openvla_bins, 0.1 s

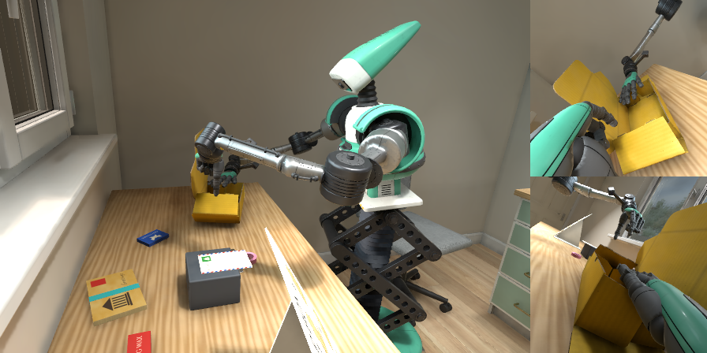R -145 86 1290, 0 94 -35, -21 -34 -92, 28, tips 56 104 75, 27 141 100, 4 153 102, -17 145 98, -40 125 82. L -148 18 974, -8 85 53, 16 53 -83, 57, tips 15 2 124, 15 -96 125, 6 -43 75, -10 -40 66, -21 -39 60. Base. Camera 495, 5 -95 -31

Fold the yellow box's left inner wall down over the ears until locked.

128 128 128 128 128 128 76 128 128 128 128 128 128 128 128 128 128 128 128 128 128 128 128 128 128 128 128 128 173 128 130 128 130 126 128 127 122 145 127 128 141 128 130 134 128 128 128
